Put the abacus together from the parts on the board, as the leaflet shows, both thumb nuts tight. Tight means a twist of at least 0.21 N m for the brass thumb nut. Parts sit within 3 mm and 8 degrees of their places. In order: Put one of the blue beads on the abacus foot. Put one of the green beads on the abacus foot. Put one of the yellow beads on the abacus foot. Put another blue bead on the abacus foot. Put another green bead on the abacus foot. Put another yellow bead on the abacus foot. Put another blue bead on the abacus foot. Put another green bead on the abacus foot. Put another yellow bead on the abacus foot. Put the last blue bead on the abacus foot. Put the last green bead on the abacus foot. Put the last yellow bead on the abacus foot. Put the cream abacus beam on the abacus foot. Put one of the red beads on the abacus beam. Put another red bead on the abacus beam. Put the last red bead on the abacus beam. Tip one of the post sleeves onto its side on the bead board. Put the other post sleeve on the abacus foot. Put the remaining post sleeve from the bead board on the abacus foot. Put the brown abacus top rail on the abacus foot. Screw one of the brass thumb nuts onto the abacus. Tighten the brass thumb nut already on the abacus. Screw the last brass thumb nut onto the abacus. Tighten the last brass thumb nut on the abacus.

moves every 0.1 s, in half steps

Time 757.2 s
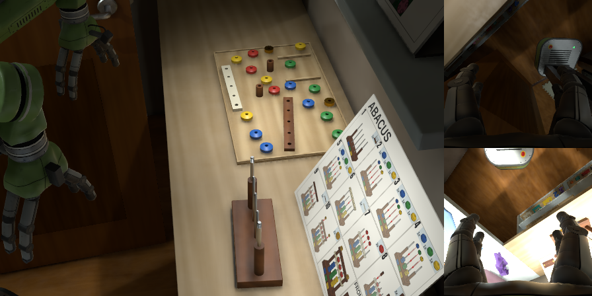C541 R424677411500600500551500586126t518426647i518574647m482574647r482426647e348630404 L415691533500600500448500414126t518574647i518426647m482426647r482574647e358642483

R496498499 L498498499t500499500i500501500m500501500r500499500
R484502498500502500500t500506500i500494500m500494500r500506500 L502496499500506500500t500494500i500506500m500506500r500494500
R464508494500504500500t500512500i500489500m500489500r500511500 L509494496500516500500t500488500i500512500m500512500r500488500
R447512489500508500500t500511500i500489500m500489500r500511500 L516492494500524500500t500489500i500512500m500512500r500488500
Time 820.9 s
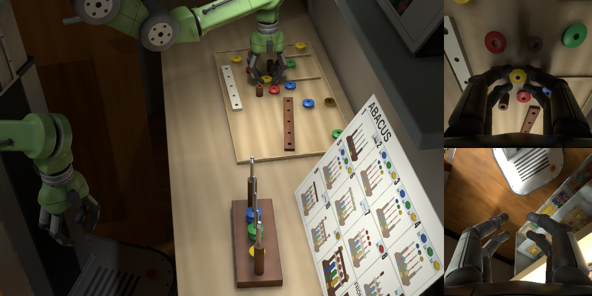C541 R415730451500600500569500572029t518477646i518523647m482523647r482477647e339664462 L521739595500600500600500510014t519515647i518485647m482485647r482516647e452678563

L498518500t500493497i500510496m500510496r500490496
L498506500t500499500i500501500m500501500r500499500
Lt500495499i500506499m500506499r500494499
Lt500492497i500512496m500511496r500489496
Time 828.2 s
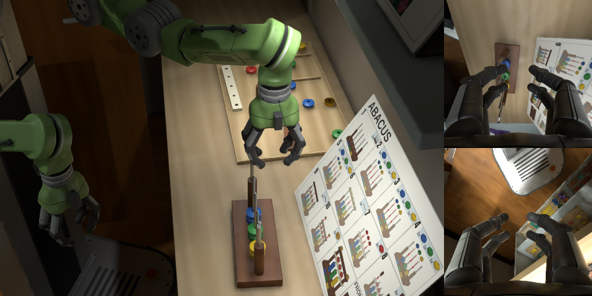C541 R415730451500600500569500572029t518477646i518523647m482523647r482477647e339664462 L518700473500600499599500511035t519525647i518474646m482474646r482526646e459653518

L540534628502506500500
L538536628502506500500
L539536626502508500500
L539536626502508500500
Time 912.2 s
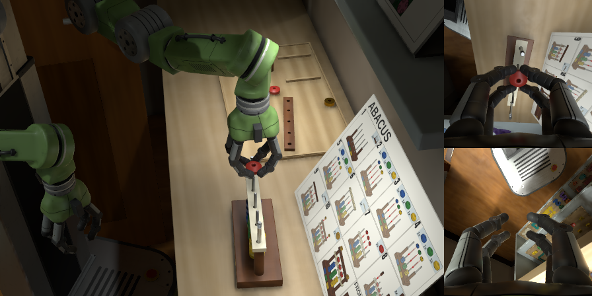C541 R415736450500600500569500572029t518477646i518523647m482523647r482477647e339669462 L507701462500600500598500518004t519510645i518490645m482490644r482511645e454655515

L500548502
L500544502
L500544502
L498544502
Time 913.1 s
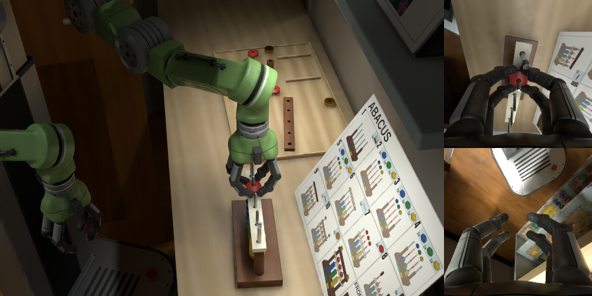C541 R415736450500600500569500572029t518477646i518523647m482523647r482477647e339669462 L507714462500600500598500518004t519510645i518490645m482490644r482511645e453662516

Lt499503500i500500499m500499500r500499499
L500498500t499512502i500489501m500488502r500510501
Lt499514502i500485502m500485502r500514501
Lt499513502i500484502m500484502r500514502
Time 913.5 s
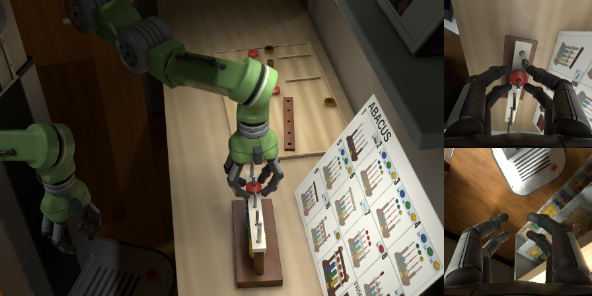C541 R415736450500600500569500572029t518477646i518523647m482523647r482477647e339669462 L507714462500600500598500518027t518522646i518479646m482479646r482521646e453662516

L498494502t500506501i500491501m500492501r500508501
L498468502t500502500i500497500m500497500r500503500
L499440508500498502500
L505420533500488500500i500501500m500501500r500499500
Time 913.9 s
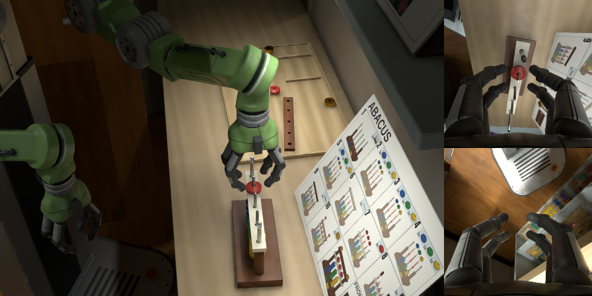C541 R415736450500600500569500572029t518477646i518523647m482523647r482477647e339669462 L507705463500600500598500519037t518526647i518474647m482474647r482526647e453659516

L510420564500474500500
L517452600500460500500
L520490627500452502500
L521522637502448502500e479518566
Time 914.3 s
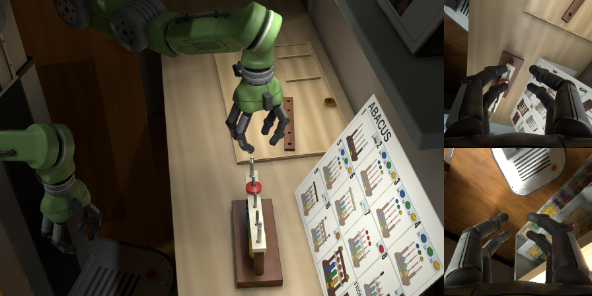C541 R415736450500600500569500572029t518477646i518523647m482523647r482477647e339669462 L511698484501600499589500546036t518526647i518474647m482475647r482525647e451655526

L521532637502446502500e478526561
L521540635502446502500e477526555
Re500500498 L521540635502446500500e480524549
L521540633502446500500e483522544
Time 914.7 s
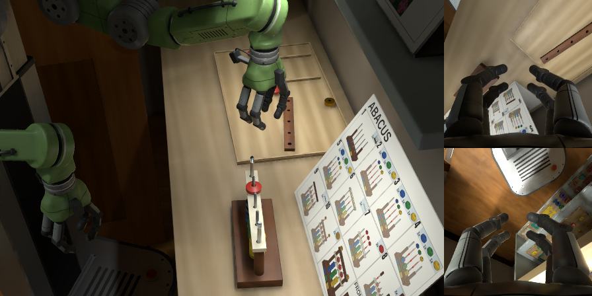C541 R415736451500600500569500572029t518477646i518523647m482523647r482477647e339670462 L515706512500600499565501576036t518526647i518474647m482475647r482525647e446660538

Re500498500 L519540633502446500500e488522539
L519540633502446500500
L521540633502446500500
L521542633502448500500
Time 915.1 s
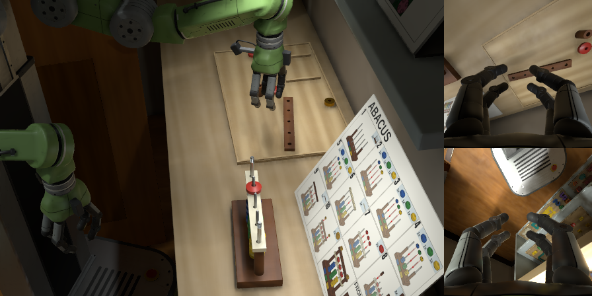C541 R415736451500600500569500572029t518477646i518523647m482523647r482477647e339669462 L519714539499600499532502595036t518526647i518474647m482475647r482525647e444664546

L519542633504448499500
L519540633504446499500
L520540631502446498500
L522540631502448498500
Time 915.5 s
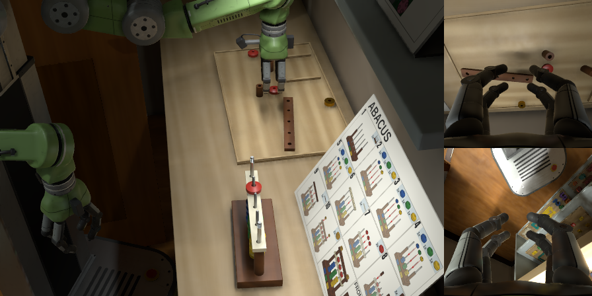C541 R415736451500600500569500572029t518477646i518523647m482523647r482477647e339669462 L524722566500600499494501600036t518526647i518474647m482475647r482525647e448667552

L519544622502450500500
L514552591502464498500
L508556554502480498500
L503538521502492498500
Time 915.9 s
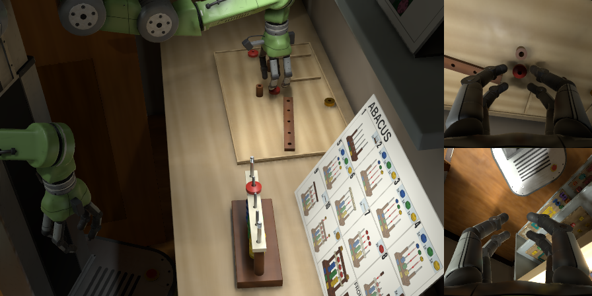C541 R415736451500600500569500572029t518477646i518523647m482523647r482477647e339669462 L526733583499600499472501596036t518526647i518474647m482475647r482525647e453669559

hold
L498500498
hold
hold
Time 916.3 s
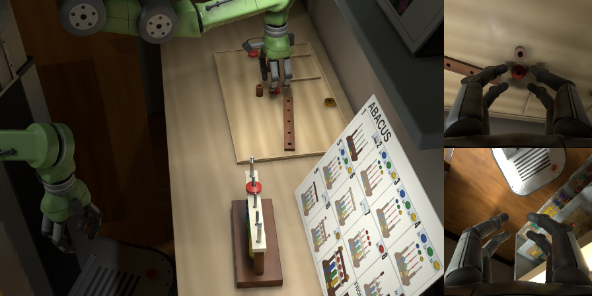C541 R415736451500600500569500572029t518477646i518523647m482523647r482477647e339669462 L526734583500600500472500596036t518526647i518474647m482475647r482525647e453670559

hold
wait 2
L498500498
L499500496
hold
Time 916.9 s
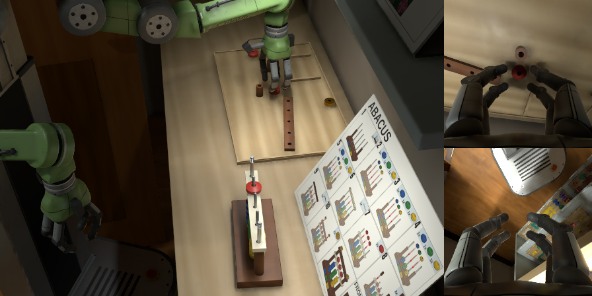C541 R415736451500600500569500572029t518477646i518523647m482523647r482477647e339669462 L526734582500600500472500596036t518526647i518474647m482475647r482525647e453670559

hold
hold
L500514500t500494500i500506500m500506500r500494500
L498528502t500489500i500511500m500512500r500488500
L498534502t500488500i500512500m500512500r500488500
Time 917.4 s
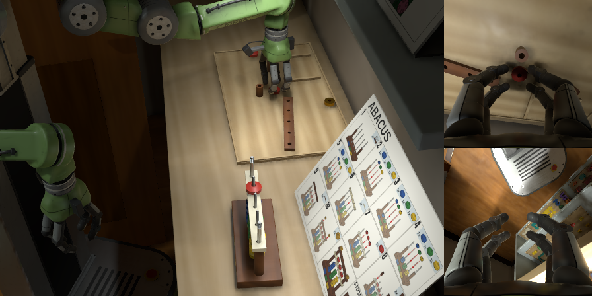C541 R415736451500600500569500572029t518477646i518523647m482523647r482477647e339669462 L526737582500600499472500596026t518521647i518479647m482480647r482520647e453671559

L500530500t500497499i500505498m500505498r500495498
L500518498t500493497i500511496m500511496r500489496
Lt500499500i500501500m500501500r500498500
Lt500495499i500506499m500507499r500493499
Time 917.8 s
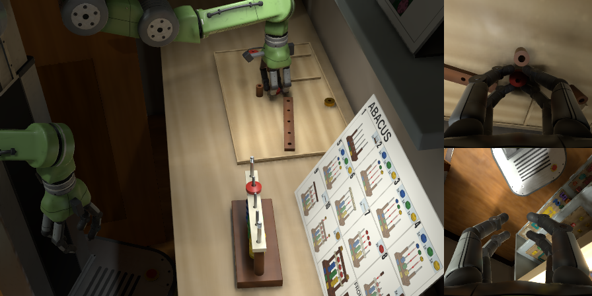C541 R415736451500600500569500572029t518477646i518523647m482523647r482477647e339669462 L526741583500600500472500596012t518514646i518487645m482488646r482513646e453672559

Lt500492498i500512496m500512496r500488496
L498504500t500489496i500516493m500516493r500484493
L498498498
L496474489500506500500m500512494r500487494
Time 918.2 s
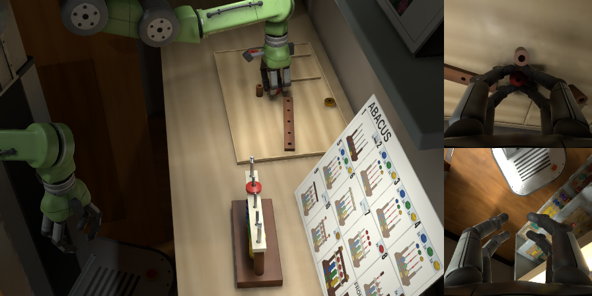C541 R415736451500600500569500572029t518477646i518523647m482523647r482477647e339669462 L526741582500600500472500596010t519513646i518487646m482494644r482507644e453672559

L494444473500512500500m500506497r500493497
L491420440500524500500
L484416406500536500500
L481414390500542500500
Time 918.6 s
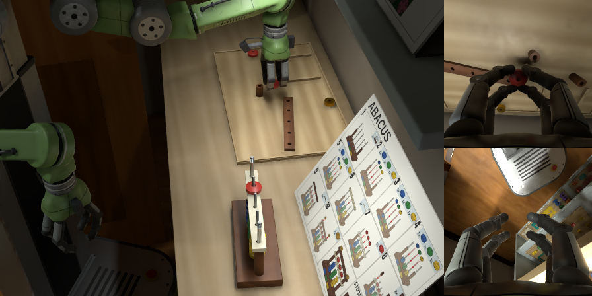C541 R415736451500600500569500572029t518477646i518523647m482523647r482477647e339669462 L525727571501600500488500599010t519513646i518487646m482493644r482508644e449669555

L482416384500544502500e483476469
L482420382500544502500
L483426380498544502500
L481434376497544504500e501474470
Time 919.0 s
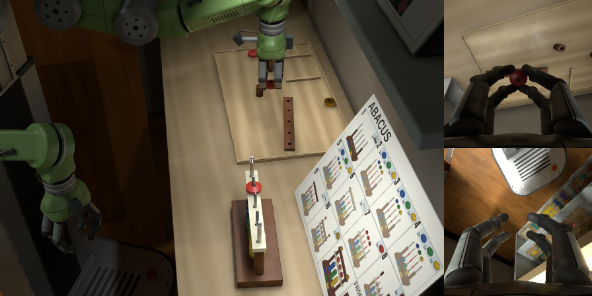C541 R415736451500600500569500572029t518477646i518523647m482523647r482477647e339669462 L521711547501600501519499598010t519513646i518487646m482493644r482508644e445663548

L480440369497544504500e507482467
L481450365500544502500e510486463
L481460365500544502500e514482460
L480470361498544502500t499489495i501515493m501506498r501493497
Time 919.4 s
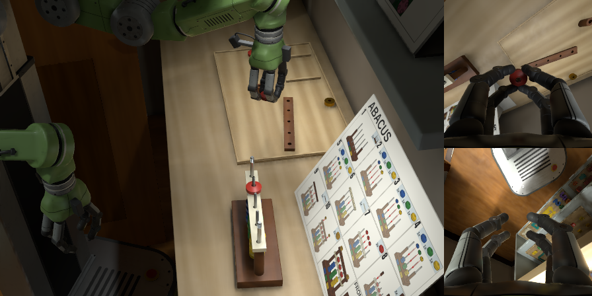C541 R415736451500600500569500572029t518477646i518523647m482523647r482477647e339669462 L517700520500600501548499588010t519513646i518487646m482493644r482508644e447660541

L478478359498544502500
L478488359498544502500
L480494359498544500500
L478496359498544500500
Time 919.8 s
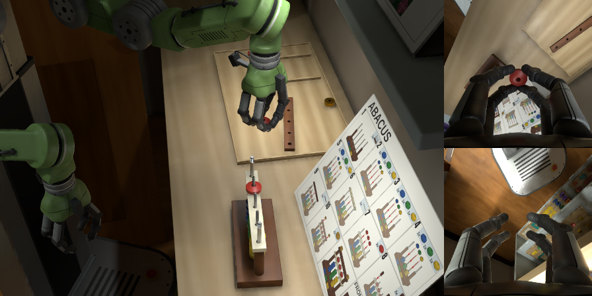C541 R415736451500600500569500572029t518477646i518523647m482523647r482477647e339669462 L513698491500600501573499569009t519513646i518487646m482493644r482508644e451657529

L478498359498544500500
L478498359498542500500i501516493m501506498r501493498
L479498365496540499500
L481502388496528499500
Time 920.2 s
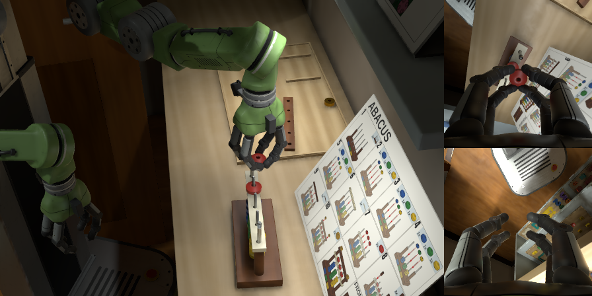C541 R415736450500600500569500572029t518477646i518523647m482523647r482477647e339669462 L509697462500600501590500544009t519513646i518487646m482493644r482508645e456653513

L487506419496514499500t498489495i501516493m501506498r501493497
L493504456t498490495i501516493m501505498r501494497
Li501515493m501505498r501494497
Li501515493m501504498r501495498
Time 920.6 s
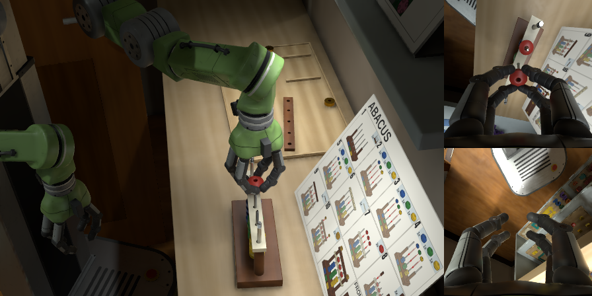C541 R415736450500600500569500572029t518477646i518523647m482523647r482477647e339669462 L508698450500600500592500538010t519513646i518487646m482493645r482508645e458652507

Li501516493m501505498r501494498
Lt499489495i501516492m501506497r501494497
Li501516492m501506497r501493497
L500500502500502500500i501516492m501506497r501493497
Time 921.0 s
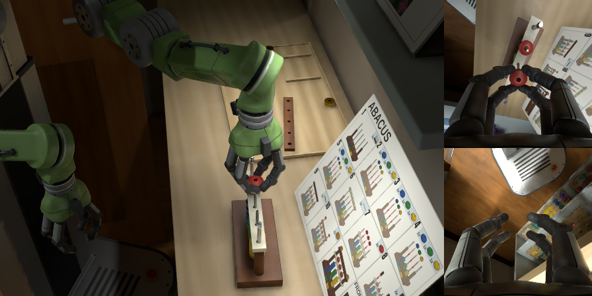C541 R415736450500600500569500572029t518477646i518523647m482523647r482477647e339669462 L508698450500600500592500538009t519513646i518488645m482493644r482508645e458652507

Li501516492m502505498r502493497
L498510502i502516492m502505498r502494497
L498530500i502516492m502505498r502494497
L498544502i502516493m502505498r502494497
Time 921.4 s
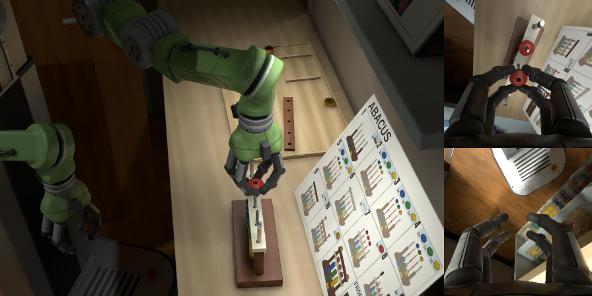C541 R415736450500600500569500572029t518477646i518523647m482523647r482477647e339669462 L508702450500600500593500537009t519513646i518488645m482493644r482508644e458654507

L500544502i502516493m502505498r502493498
L500544502i502516493m502505498r502494498
L500544502i502516493m502505498r502493498
L500536502i502516493m502505498r502493497
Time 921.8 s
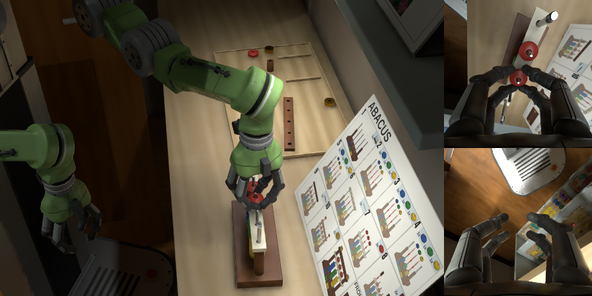C541 R415736450500600500569500572029t518477646i518523647m482523647r482477647e339669462 L508711450500600500593500538009t519513646i518488645m482493644r482508645e457659507

L498518502i502516493m502505498r502493497
Li502516493m502505498r502494497
Li502516493m502505498r502494497
Li502516492m502505498r502494497
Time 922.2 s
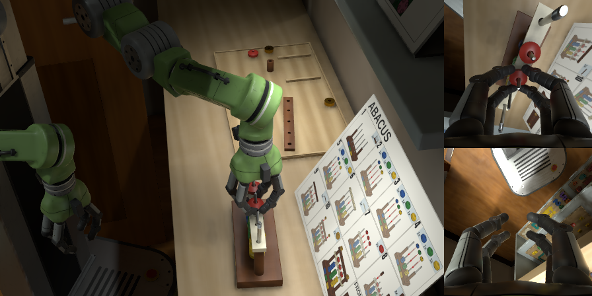C541 R415736450500600500569500572029t518477646i518523647m482523647r482477647e339669462 L508714450500600500593500538009t519513646i518488645m482493644r482508645e457660508

Li502516492m502505498r502494497
Li502516493m502505499r502494498
L499498504i502516493m502505499r502494498
Li502516493m502505498r502494498
Li502517493m502505498r502493497
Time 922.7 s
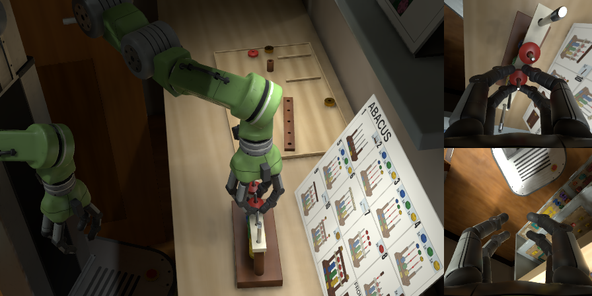C541 R415736450500600500569500572029t518477646i518523647m482523647r482477647e339669462 L508714450500600500593500537009t519513646i518488645m482493645r482508645e457660508

Li502517493m502505498r502493497
Li502517493m502505498r502493497
Lt499491497i502513495m502503499r502495498
Lt500497499i501504499m501501500r501498500
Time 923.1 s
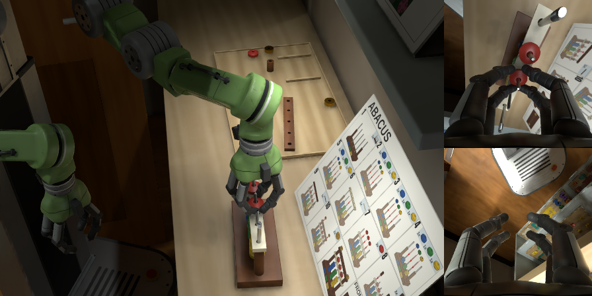C541 R415736450500600500569500572029t518477646i518523647m482523647r482477647e339669462 L508714450500600500593500537010t519513646i518487645m482493645r482508645e457660508

L497496504t500501500i500499500m500499500r500501500
Lt500501500m500499500r500501500
Lt499502500i500499500m500498500r500502500
Lt499502500i500498500m500497500r500503500
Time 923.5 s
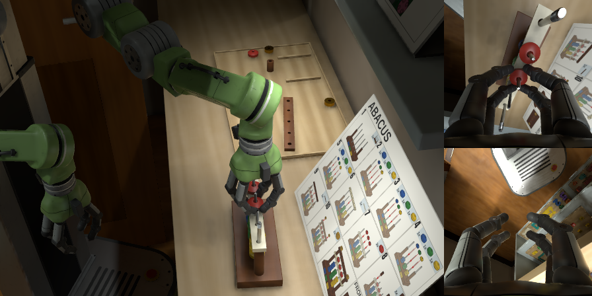C541 R415736450500600500569500572029t518477646i518523647m482523647r482477647e339669462 L508713450500600500593500537014t520515646i518485646m482492645r482509645e457660508

L499494504t499505499i500494499m500491500r500509500
L499470504t499511500i500488500m500482501r500518501
L499442508t500512500m500481501r500519501e502480498
Re500502500 L499420532t500505501i500495501m500490501r500510501e498474514
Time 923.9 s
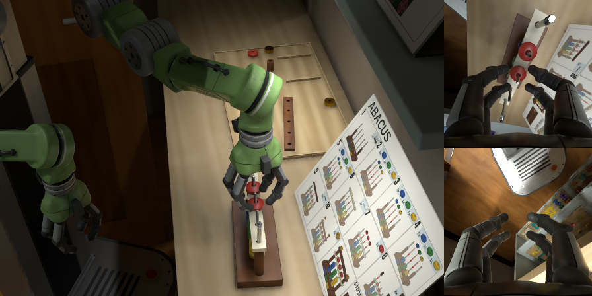C541 R415736450500600500569500572029t518477646i518523647m482523647r482477647e339669462 L508707451500600500593500537035t518526646i518475646m482477646r482524646e457658508

L500420563500498500500r500502500
L504446600t500498500m500501500r500498500
L504482628
L504506640
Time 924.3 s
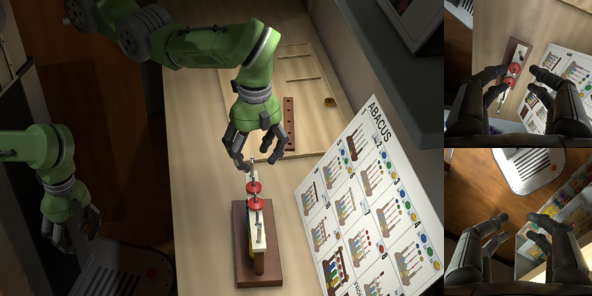C541 R415736450500600500569500572029t518477646i518523647m482523647r482477647e339669462 L508697469501600499592500538035t519526646i518475647m482474646r482526646e453656519

L504514640
L504520638504498503500
L504524638
L504528638502498500500
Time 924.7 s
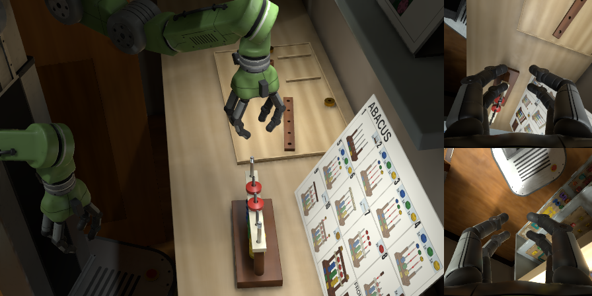C541 R415736451500600500569500572029t518477646i518523647m482523647r482477647e339669462 L509700497500600499592500539035t519526646i518475647m482474646r482526646e446661534

L504528638
L502528638502498500500
L502528638
L504530638
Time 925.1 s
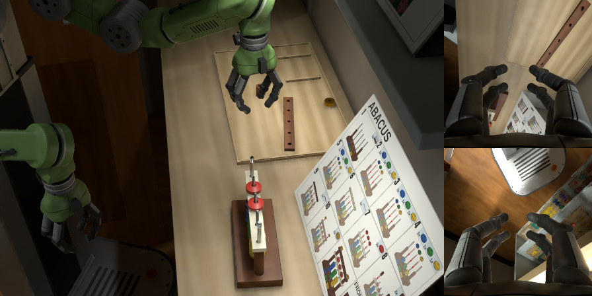C541 R415736451500600500569500572029t518477646i518523647m482523647r482477647e339669462 L510706526500600499592500540035t519526646i518475647m482474646r482526646e439667544

L505528636e487516528
L505528636502498500500e492508525
L503528636e498508524
L503528636
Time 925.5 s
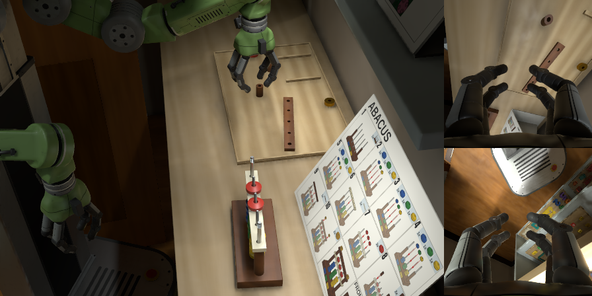C541 R415736451500600500569500572029t518477646i518523647m482523647r482477647e339669462 L511711554500600499591501541035t519526646i518475647m482474646r482526646e437669550

L505528636
L504528638504498499500
L505528636
L503526636502498500500
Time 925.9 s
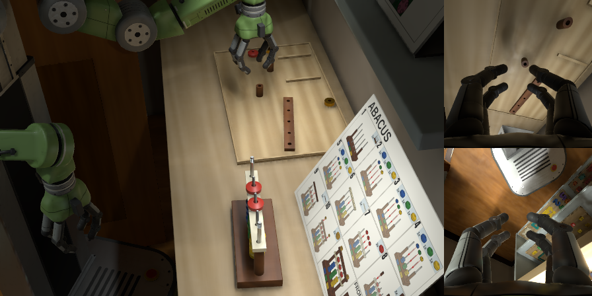C541 R415736451500600500569500572029t518477646i518523647m482523647r482477647e339669462 L512717582500600499591500542035t519526646i518475647m482474646r482526646e442673556

L505526636
L504526638502498498500
L505528636
L503528634
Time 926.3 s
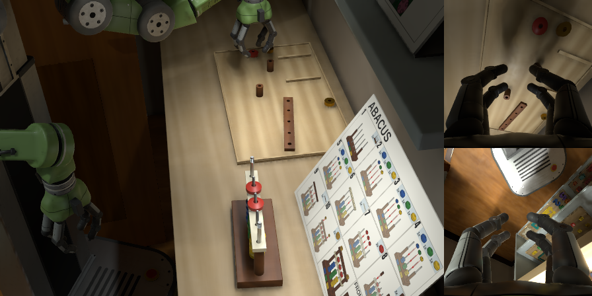C541 R415736451500600500569500572029t518477646i518523647m482523647r482477647e339669462 L513723610500600498591501542035t519526646i518475647m482474646r482526646e450674568

Re500498498 L502530628e536502566
L501540595504498499500
L499550557
L499534522
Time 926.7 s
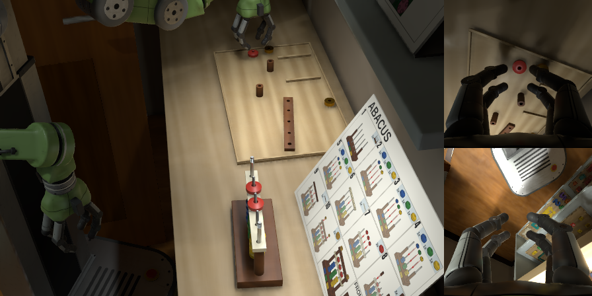C541 R415735451500600500569500572029t518477646i518523647m482523647r482477647e339669462 L513732630499600499590501543035t519526646i518475647m482474646r482526646e456674579

L499512504
hold
L498500498
hold
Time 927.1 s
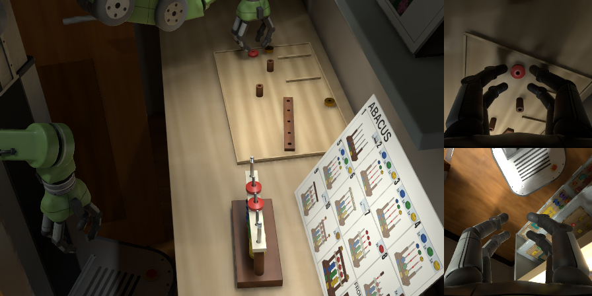C541 R415736451500600500569500572029t518477646i518523647m482523647r482477647e339669462 L513733630500600500590500543035t519526646i518475647m482474646r482526646e456675579

hold
hold
hold
L501498496
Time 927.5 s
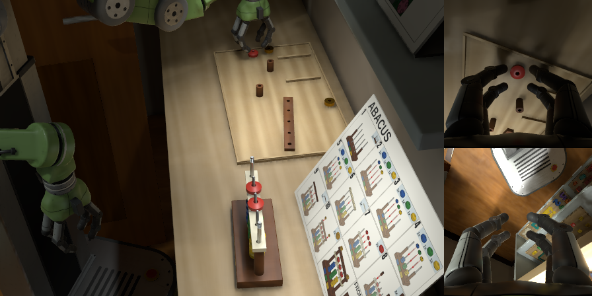C541 R415736451500600500569500572029t518477646i518523647m482523647r482477647e339669462 L513733631500600500590500543035t519526646i518475647m482474646r482526646e456675579

hold
hold
hold
L498514498t500495500i500505500m500505500r500495500
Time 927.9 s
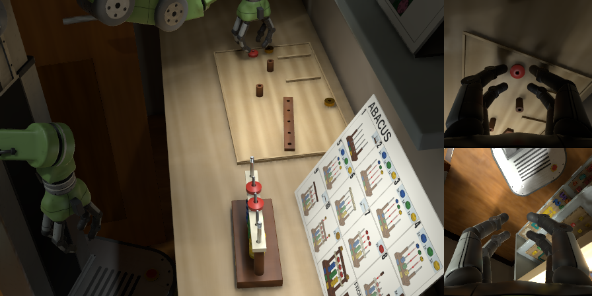C541 R415736451500600500569500572029t518477646i518523647m482523647r482477647e339669462 L514733630500600500590500543035t519526646i518475647m482474646r482525646e456675579

L498530498500502500500t500489500i500511500m500510500r500490500
L496536497t500489500i500512500m500511500r500489500
L498530498t500499500i500502500m500502500r500498500
L498518498t500496499i500508498m500508498r500492498
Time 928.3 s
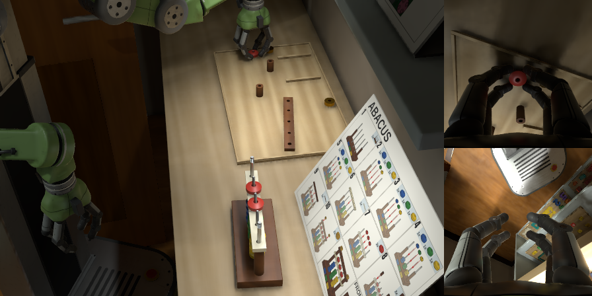C541 R415736451500600500569500572029t518477646i518523647m482523647r482477647e339669462 L513741630500600500591500543016t519517646i518484646m482483646r482517646e456676579

Lt500497500i500503500m500504500r500496500
Lt500497499i500505499m500504499r500496499
Lt500494498i500509497m500507497r500492497
Lt500490496i500515493m500514494r500486494
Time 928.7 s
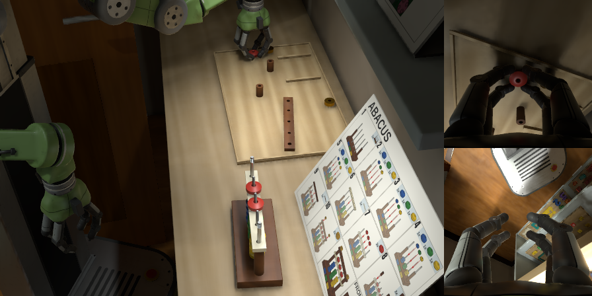C541 R415736451500600500569500572029t518477646i518523647m482523647r482477647e339669462 L513741630500600500591500542008t519513645i518489645m482488645r482512645e456677579

L500496498
L498472486m500510496
L497448467t499494497i500511495
L495444428500502500500
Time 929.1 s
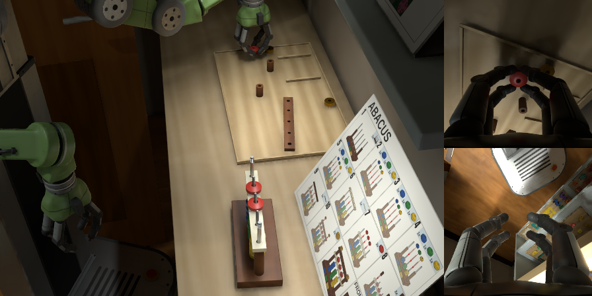C541 R415736451500600500569500572029t518477646i518523647m482523647r482477647e339669462 L513734626500600501591500542005t519511645i518490645m482490644r482512645e454676577

L495452392500506500500
L494460370
L495460366498506502500
L495462366498506502500
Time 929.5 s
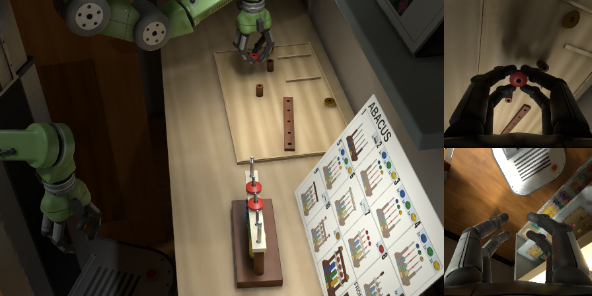C541 R415736451500600500569500572029t518477646i518523647m482523647r482477647e339669462 L513726600501600501592499538005t519511645i518490645m482490644r482512645e447678564

L495462366498506502500
L495464366498506502500
L495462366498506502500
L495462368498506502500
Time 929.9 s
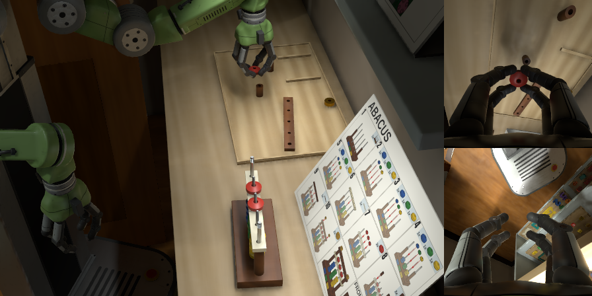C541 R415736451500600500569500572029t518477646i518523647m482523647r482477647e339669462 L512718572501600502594499535005t519511645i518490645m482490644r482512645e440675554

L493462365
L493462365496504501500
L495462366496506501500
L495462366498506502500e506476477
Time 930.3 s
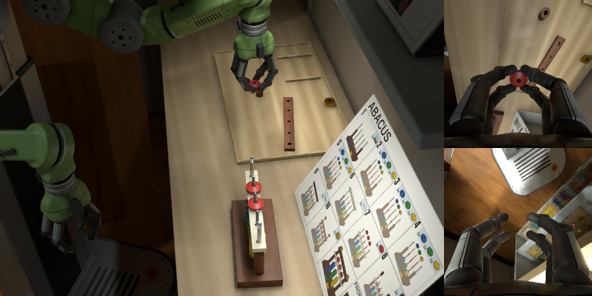C541 R415736451500600500569500572029t518477646i518523647m482523647r482477647e339669462 L511710545500600501595499531005t519511645i518490645m482490644r482512645e437670548

L495462366498506502500
L495464366498506500500
L495464366498506500500
L495468364498506502500
